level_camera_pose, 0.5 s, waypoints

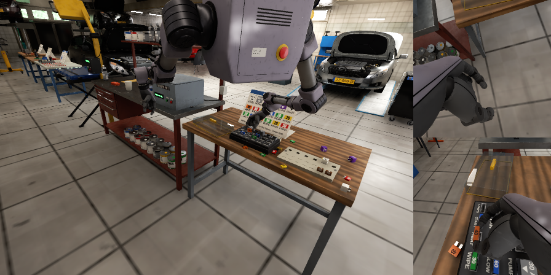R 314 527 1176, -31 81 -50, -60 25 76, 12, tips 14 28 124, 22 66 125, 5 45 63, -12 43 56, -28 40 51. L -344 413 1127, -11 82 -57, -37 -56 -74, 24, tips 15 -20 124, 23 -73 125, 5 -44 74, -11 -40 66, -27 -38 59. Base. Camera 631, 2 46 89, 100 -4 0
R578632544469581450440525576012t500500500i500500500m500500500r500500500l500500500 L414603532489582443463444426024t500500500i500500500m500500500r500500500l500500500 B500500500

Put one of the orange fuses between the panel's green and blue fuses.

R577634545466581451440521577000t503508499i499491498r500499500 Lm500500501l500500499
